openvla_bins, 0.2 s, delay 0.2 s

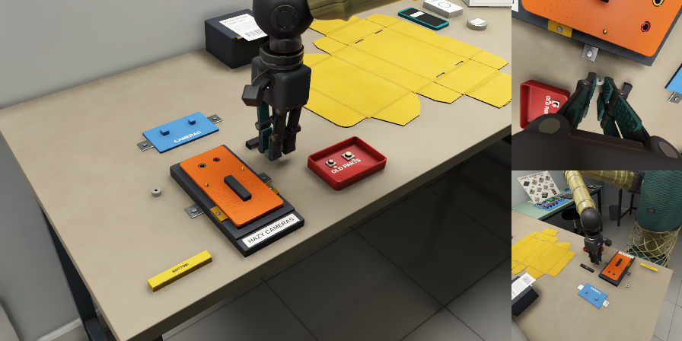R 35 -46 834, -1 77 64, -61 -52 60, 13. Base. Camera 536, 1 -77 -64

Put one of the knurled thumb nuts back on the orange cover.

117 125 116 129 77 87 19 128 128 128
